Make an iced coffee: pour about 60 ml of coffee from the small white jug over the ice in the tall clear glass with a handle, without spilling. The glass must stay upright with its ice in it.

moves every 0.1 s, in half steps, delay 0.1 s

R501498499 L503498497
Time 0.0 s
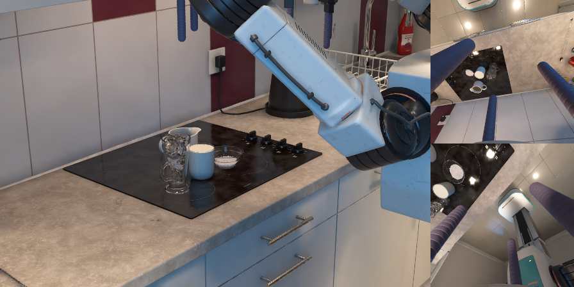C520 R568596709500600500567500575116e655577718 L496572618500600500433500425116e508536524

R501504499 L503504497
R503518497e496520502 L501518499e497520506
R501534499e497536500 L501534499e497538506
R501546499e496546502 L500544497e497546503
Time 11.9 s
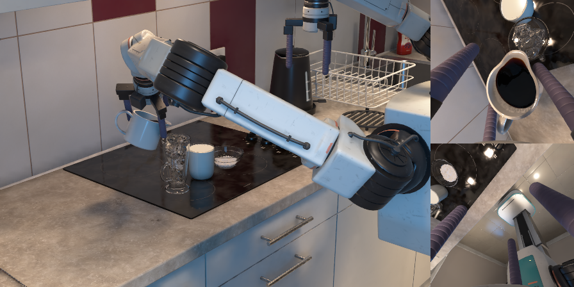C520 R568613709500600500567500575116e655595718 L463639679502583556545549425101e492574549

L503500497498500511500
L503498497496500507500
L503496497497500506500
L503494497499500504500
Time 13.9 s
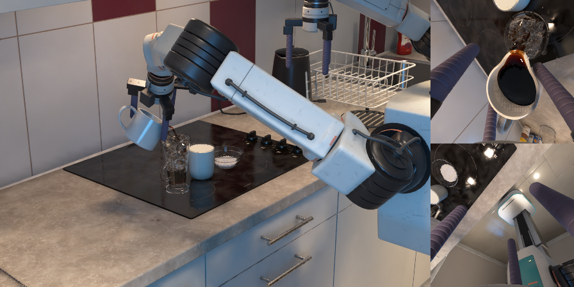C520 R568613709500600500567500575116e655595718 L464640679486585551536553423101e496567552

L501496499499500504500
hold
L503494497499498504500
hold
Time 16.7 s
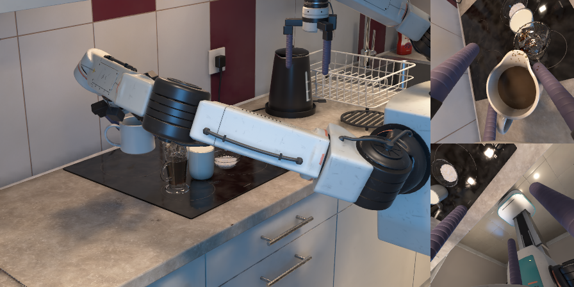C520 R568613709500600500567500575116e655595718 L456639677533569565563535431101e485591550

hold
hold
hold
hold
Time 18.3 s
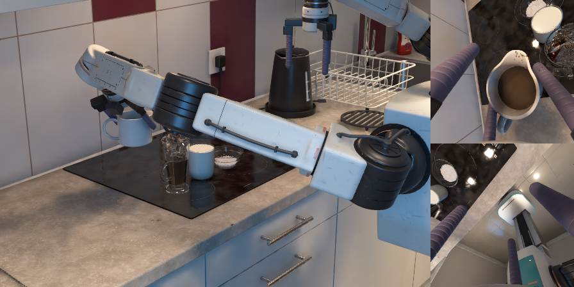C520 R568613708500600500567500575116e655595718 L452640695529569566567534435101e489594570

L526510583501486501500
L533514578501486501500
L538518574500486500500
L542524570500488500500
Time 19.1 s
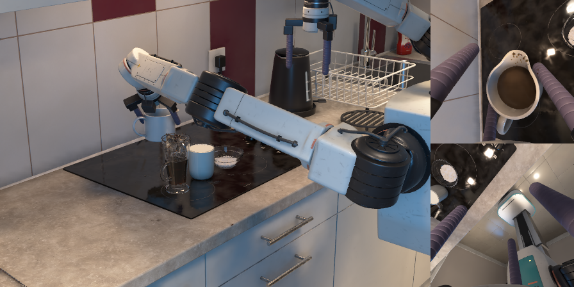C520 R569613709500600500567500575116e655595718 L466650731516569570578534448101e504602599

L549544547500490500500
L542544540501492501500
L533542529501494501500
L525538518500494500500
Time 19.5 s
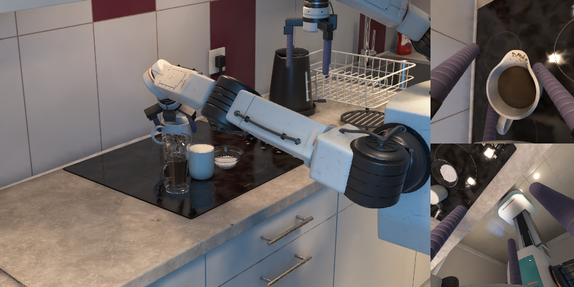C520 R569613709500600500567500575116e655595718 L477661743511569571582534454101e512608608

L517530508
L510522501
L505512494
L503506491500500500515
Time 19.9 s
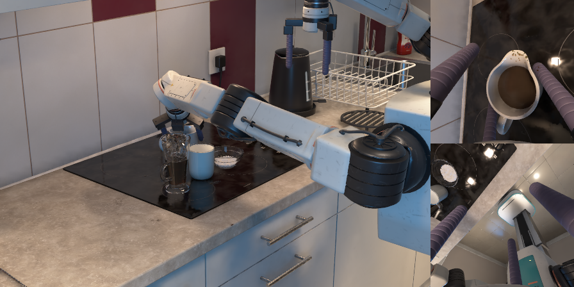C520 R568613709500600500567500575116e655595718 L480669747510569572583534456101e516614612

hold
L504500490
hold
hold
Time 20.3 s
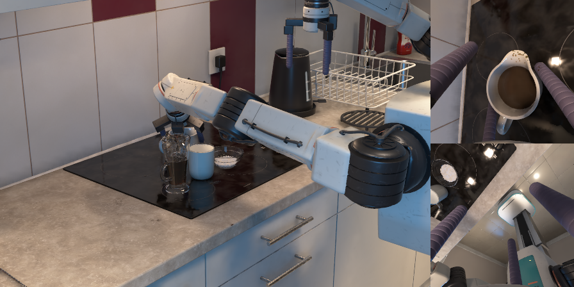C520 R569613709500600500567500575116e655595718 L480670747510569572583534456115e517615613

hold
L504498493
hold
hold
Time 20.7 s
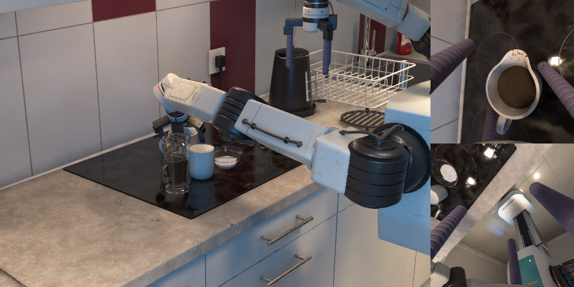C520 R569613709500600500567500575116e655595718 L480670747510569571583534456116e517615613

hold
hold
hold
L501484482
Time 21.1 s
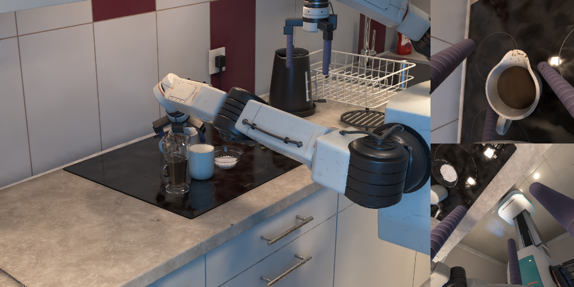C520 R569613709500600500567500575116e655595718 L480670747510569571583534456116e517615613

L499472466e455460460
L494458453
L496452446
L494442445500500500500
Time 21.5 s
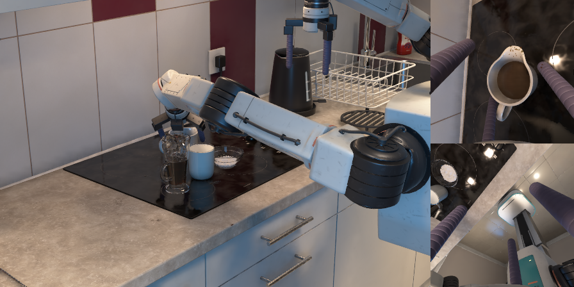C520 R568613709500600500567500575116e655595718 L479664741509569572583535456116e506601601

L496434446
L494420448
L494408451
L495414459
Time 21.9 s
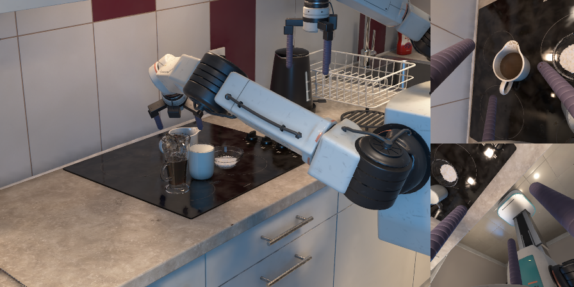C520 R569613709500600500567500575116e655595718 L478651731509569572583535456116e502590592

L498432470e498474479
L499444477e498484484
L497444477e500484486
L497444477
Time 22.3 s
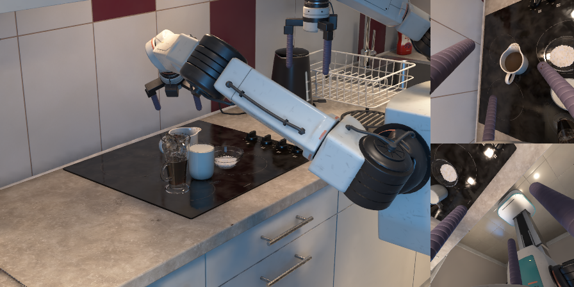C520 R569613709500600500567500575116e655595718 L477635724509569572583535456116e501580584

L498444476
L501460482
L501482490
hold
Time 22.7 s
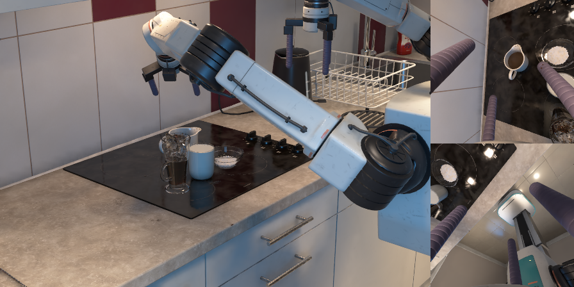C520 R569613709500600500567500575116e655595718 L477624720509569572583535456116e502575580

hold
hold
hold
hold
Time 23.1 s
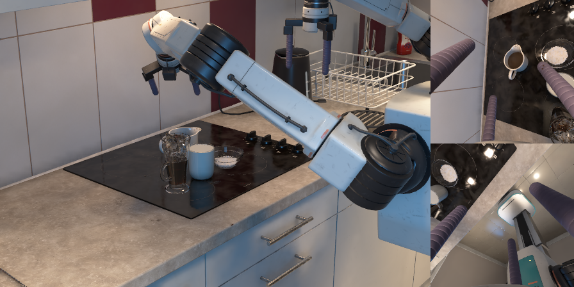C520 R568613709500600500567500575116e655595718 L477625720509569571583534456116e502575580

L500496494
hold
L498498496
hold
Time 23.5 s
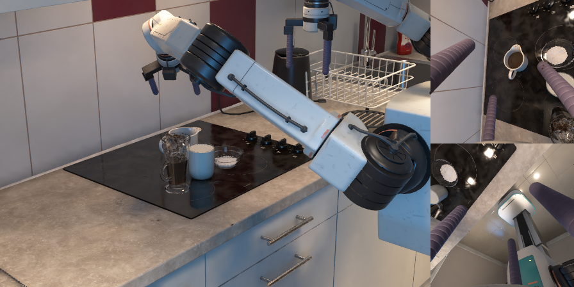C520 R569613709500600500567500575116e655595718 L477624720509569572583534456116e502575580

L501498496
hold
hold
hold
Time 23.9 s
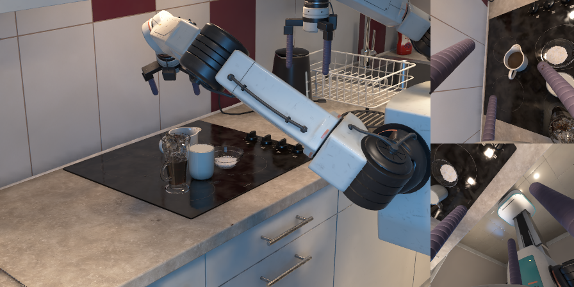C520 R569613709500600500567500575116e655595718 L477624720509569572583534456116e502575580

hold
hold
hold
hold
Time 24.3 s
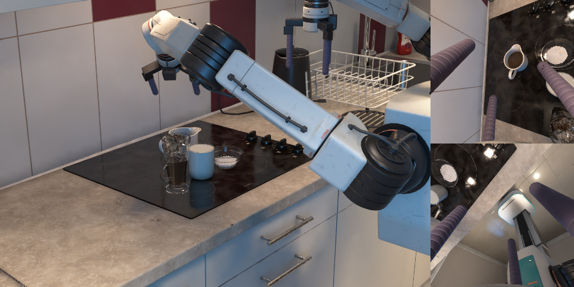C520 R569613709500600500567500575116e655595718 L477624720509569572583534456116e502575580

hold
hold
hold
hold
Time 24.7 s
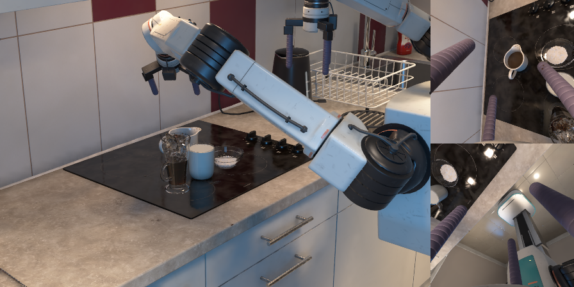C520 R569613709500600500567500575116e655595718 L477624720509569572583534456116e502575580

hold
hold
hold
hold
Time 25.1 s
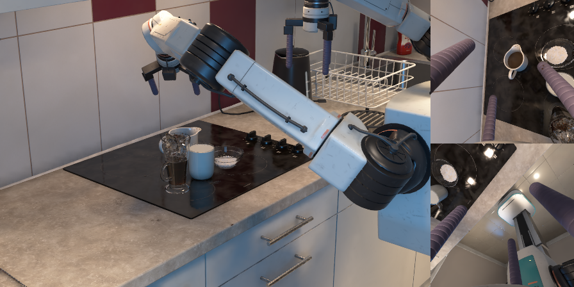C520 R569613709500600500567500575116e655595718 L477624720509569572583534456116e502575580

hold
hold
hold
hold
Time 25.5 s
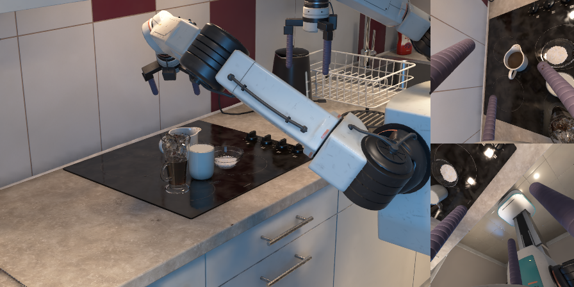C520 R569613709500600500567500575116e655595718 L477624720509569572583534456116e502575580

hold
hold
hold
hold
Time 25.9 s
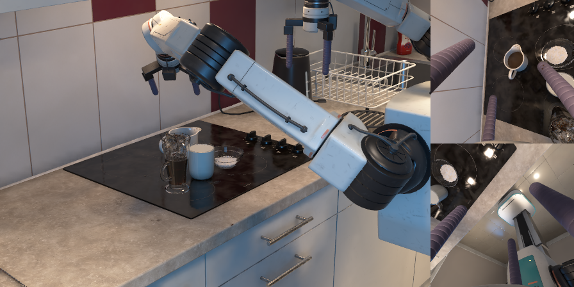C520 R569613709500600500567500575116e655595718 L477624720509569572583534456116e502575580

hold
hold
hold
hold
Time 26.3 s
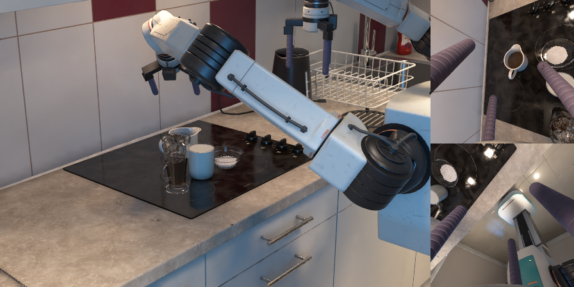C520 R569613709500600500567500575116e655595718 L477624720509569572583534456116e502575580

hold
hold
hold
hold
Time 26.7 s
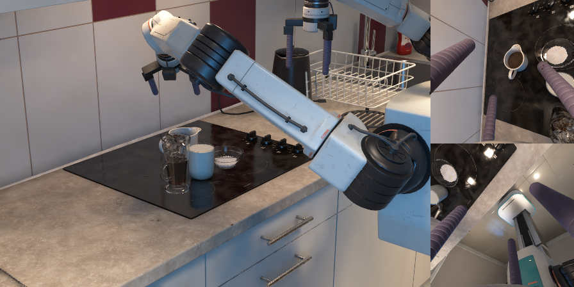C520 R569613709500600500567500575116e655595718 L477624720509569572583534456116e502575580

hold
hold
hold
hold
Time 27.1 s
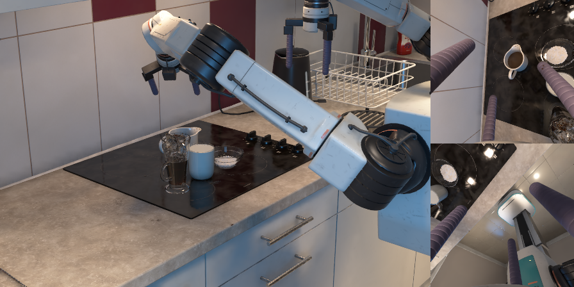C520 R569613709500600500567500575116e655595718 L477624720509569572583534456116e502575580

hold
hold
hold
hold
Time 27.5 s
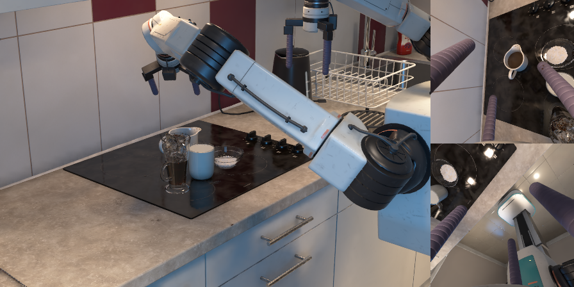C520 R569613709500600500567500575116e655595718 L477624720509569572583534456116e502575580

done
